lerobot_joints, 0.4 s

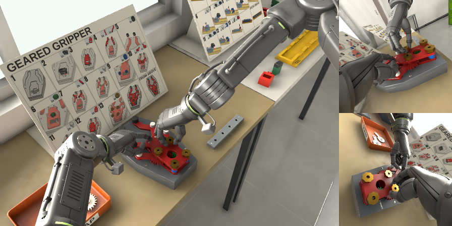R joints 116 39 -131 120 58 -39 68, 486 -93 75, -3 -1 -100, 86 51 -3, 10, tips 13 29 103, 20 51 104, 5 53 105, -9 35 49, -18 35 44. L joints 80 26 -95 73 132 -48 -49, 539 -16 52, -21 -26 -94, -21 95 -22, 0, tips 28 -65 79, 25 -96 101, 5 -34 54, -8 -31 49, -19 -31 46. Torso joints 605. Base. Camera 200 316 701, 40 -56 -72, -80 -59 1
{"right_j1.pos": 115.6, "right_j2.pos": 38.7, "right_j3.pos": -130.5, "right_j4.pos": 120.0, "right_j5.pos": 58.3, "right_j6.pos": -38.5, "right_j7.pos": 68.0, "right_grip.pos": 13, "right_thumb_x.pos": 12.9, "right_thumb_y.pos": 29.0, "right_thumb_z.pos": 103.2, "right_index_x.pos": 19.8, "right_index_y.pos": 50.9, "right_index_z.pos": 104.4, "right_middle_x.pos": 4.9, "right_middle_y.pos": 52.9, "right_middle_z.pos": 104.8, "right_ring_x.pos": -8.7, "right_ring_y.pos": 35.0, "right_ring_z.pos": 48.6, "right_little_x.pos": -18.3, "right_little_y.pos": 34.5, "right_little_z.pos": 44.0, "left_j1.pos": 80.4, "left_j2.pos": 25.8, "left_j3.pos": -94.9, "left_j4.pos": 73.3, "left_j5.pos": 131.8, "left_j6.pos": -48.1, "left_j7.pos": -48.8, "left_grip.pos": 0, "left_thumb_x.pos": 27.8, "left_thumb_y.pos": -65.3, "left_thumb_z.pos": 79.2, "left_index_x.pos": 24.6, "left_index_y.pos": -95.6, "left_index_z.pos": 100.8, "left_middle_x.pos": 4.5, "left_middle_y.pos": -33.9, "left_middle_z.pos": 53.7, "left_ring_x.pos": -8.4, "left_ring_y.pos": -31.3, "left_ring_z.pos": 49.5, "left_little_x.pos": -18.5, "left_little_y.pos": -31.3, "left_little_z.pos": 45.8, "t1.pos": 605.0, "forward.pos": 0.0, "left.pos": 0.0, "turn_left.pos": 0.0}

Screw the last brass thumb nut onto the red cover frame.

{"right_j1.pos": 112.6, "right_j2.pos": 21.1, "right_j3.pos": -124.8, "right_j4.pos": 115.1, "right_j5.pos": 67.5, "right_j6.pos": -79.2, "right_j7.pos": 129.5, "right_grip.pos": 0, "right_thumb_x.pos": 13.4, "right_thumb_y.pos": 32.7, "right_thumb_z.pos": 102.3, "right_index_x.pos": 19.4, "right_index_y.pos": 49.2, "right_index_z.pos": 103.9, "right_middle_x.pos": 4.9, "right_middle_y.pos": 48.5, "right_middle_z.pos": 103.7, "right_ring_x.pos": -8.9, "right_ring_y.pos": 35.0, "right_ring_z.pos": 48.5, "right_little_x.pos": -17.9, "right_little_y.pos": 34.5, "right_little_z.pos": 44.2, "left_j1.pos": 80.5, "left_j2.pos": 25.6, "left_j3.pos": -95.1, "left_j4.pos": 73.0, "left_j5.pos": 131.7, "left_j6.pos": -48.3, "left_j7.pos": -48.7, "left_grip.pos": 0, "left_thumb_x.pos": 27.7, "left_thumb_y.pos": -65.9, "left_thumb_z.pos": 79.8, "left_index_x.pos": 23.8, "left_index_y.pos": -90.9, "left_index_z.pos": 102.6, "left_middle_x.pos": 4.5, "left_middle_y.pos": -33.8, "left_middle_z.pos": 53.5, "left_ring_x.pos": -7.9, "left_ring_y.pos": -31.5, "left_ring_z.pos": 49.8, "left_little_x.pos": -18.3, "left_little_y.pos": -31.4, "left_little_z.pos": 46.3, "t1.pos": 604.2, "forward.pos": 0.1, "left.pos": 0.0, "turn_left.pos": 0.0}
